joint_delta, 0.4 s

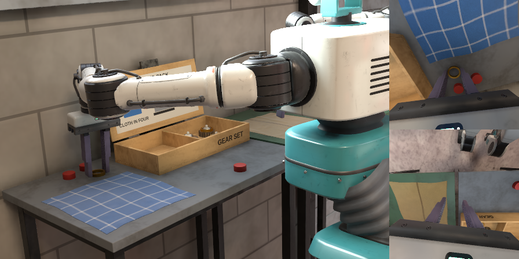R joints 101 51 -89 124 -89 91 -107, 407 -187 103, 18 0 -98, -1 100 0, 52. L joints 85 47 -86 70 84 -84 23, 583 357 14, 9 0 -100, 0 100 0, 39. Torso joints 292. Base. Camera -669 920 486, 78 -56 -27, -59 -81 -5

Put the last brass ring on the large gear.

L530499515506506458505461
